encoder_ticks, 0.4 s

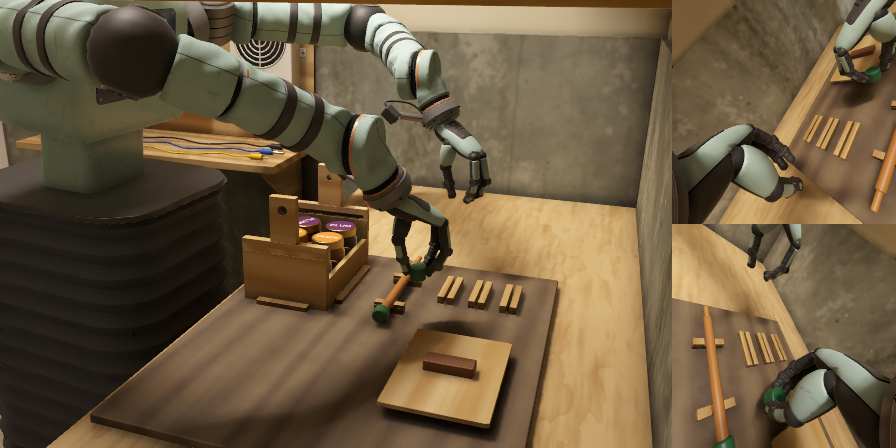R joints 89 38 -98 80 80 -37 49, 577 -33 895, -2 0 -100, 79 61 -1, 14, tips 13 23 104, 20 50 105, 5 51 105. L joints 75 58 -75 97 72 -62 69, 575 170 942, 0 0 -100, -97 26 0, 18, tips 12 -23 105, 20 -54 106, 6 -54 105. Torso joints 274. Base. Camera 858 -893 1272, -40 85 -33, 90 43 0
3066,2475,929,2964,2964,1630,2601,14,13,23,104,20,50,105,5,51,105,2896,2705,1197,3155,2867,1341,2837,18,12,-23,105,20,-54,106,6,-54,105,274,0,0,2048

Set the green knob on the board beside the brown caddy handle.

2999,2367,948,2763,3057,1681,2398,0,14,38,100,18,42,102,5,44,102,2896,2706,1198,3157,2867,1340,2838,18,12,-24,104,20,-54,105,6,-54,105,274,0,0,2048
